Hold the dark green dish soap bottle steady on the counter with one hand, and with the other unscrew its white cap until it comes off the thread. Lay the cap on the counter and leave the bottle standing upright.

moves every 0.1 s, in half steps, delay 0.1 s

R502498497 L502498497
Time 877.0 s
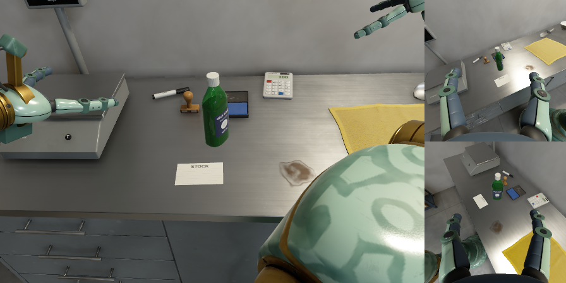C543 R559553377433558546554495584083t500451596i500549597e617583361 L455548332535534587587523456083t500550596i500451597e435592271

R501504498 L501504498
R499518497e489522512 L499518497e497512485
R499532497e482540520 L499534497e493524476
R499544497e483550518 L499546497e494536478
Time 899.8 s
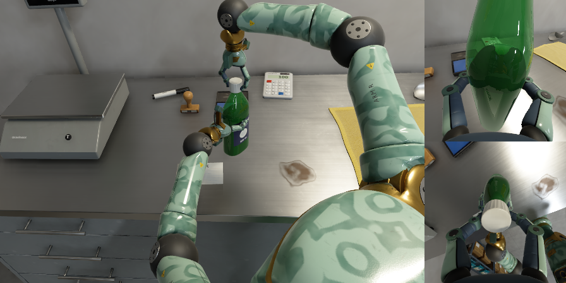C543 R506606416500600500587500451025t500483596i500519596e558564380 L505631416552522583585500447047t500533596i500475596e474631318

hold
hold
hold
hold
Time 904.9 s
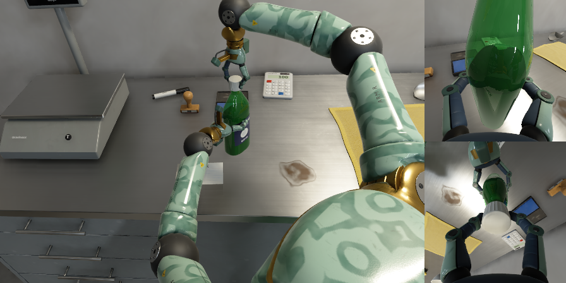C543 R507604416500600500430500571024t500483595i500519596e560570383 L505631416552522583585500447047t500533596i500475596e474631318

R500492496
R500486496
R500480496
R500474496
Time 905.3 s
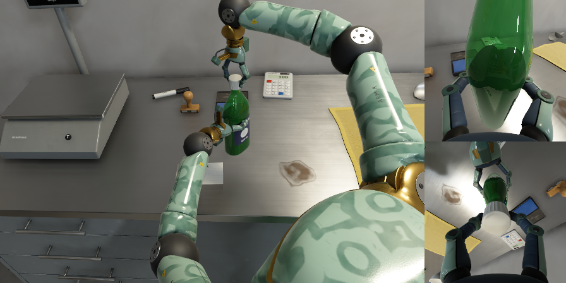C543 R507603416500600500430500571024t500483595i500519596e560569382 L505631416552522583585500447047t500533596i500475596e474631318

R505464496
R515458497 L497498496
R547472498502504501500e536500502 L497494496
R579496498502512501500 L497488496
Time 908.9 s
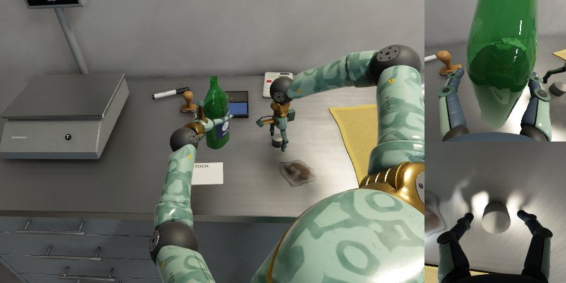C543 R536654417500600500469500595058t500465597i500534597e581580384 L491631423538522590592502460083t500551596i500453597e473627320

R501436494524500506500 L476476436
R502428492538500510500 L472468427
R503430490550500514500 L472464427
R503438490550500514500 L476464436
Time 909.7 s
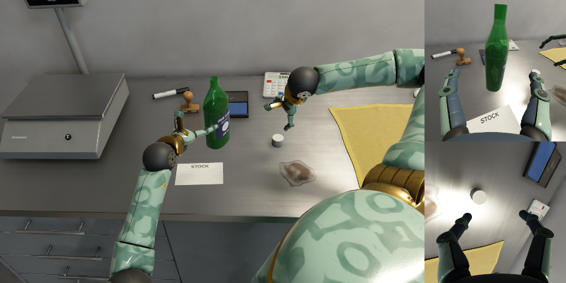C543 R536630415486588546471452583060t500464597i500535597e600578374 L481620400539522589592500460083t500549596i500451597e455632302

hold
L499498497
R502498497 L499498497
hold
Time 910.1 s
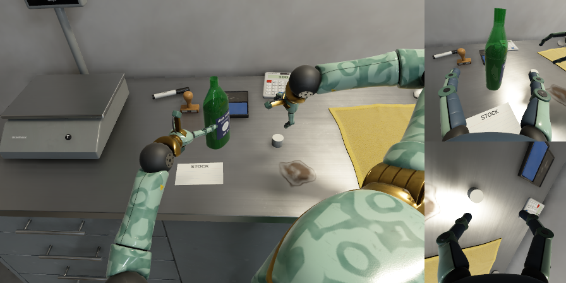C543 R536629415486586548471450581060t500464597i500535597e601578374 L481619398539522589592500460083t500549596i500451597e455632302

hold
hold
hold
hold
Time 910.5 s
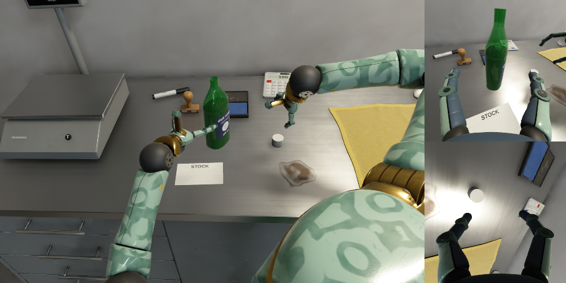C543 R536629415486586548471450581060t500464597i500535597e601578374 L481619398539522589592500460083t500549596i500451597e455632301

hold
hold
hold
hold
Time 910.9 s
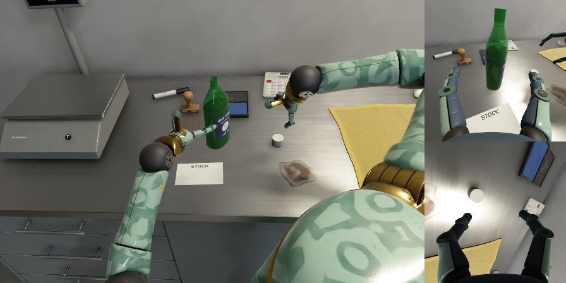C543 R536629415486586548471450581060t500464597i500535597e601578374 L481619398539522589592500460083t500549596i500451597e455632301

done
